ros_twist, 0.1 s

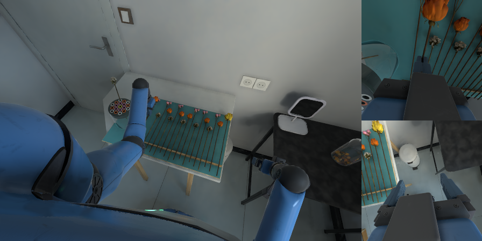R 459 -220 179, 53 0 -85, 0 -100 0, 94. L 583 427 88, 6 1 -100, 7 -100 -1, 4. Base. Head 22 54. Camera 98 27 833, 54 22 -81, 37 -93 0

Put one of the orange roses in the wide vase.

right_twist: {linear: {x: 0.000, y: 0.000, z: 0.000}, angular: {x: 0.00, y: 0.00, z: 0.00}}
right_gripper: {position: 0.094}
left_twist: {linear: {x: -0.009, y: 0.027, z: 0.188}, angular: {x: 0.07, y: -0.68, z: -0.01}}
left_gripper: {position: 0.000}
cmd_vel: {linear: {x: 0.000, y: 0.000}, angular: {z: 0.00}}
head: {pan: 0.00, tilt: 0.00}
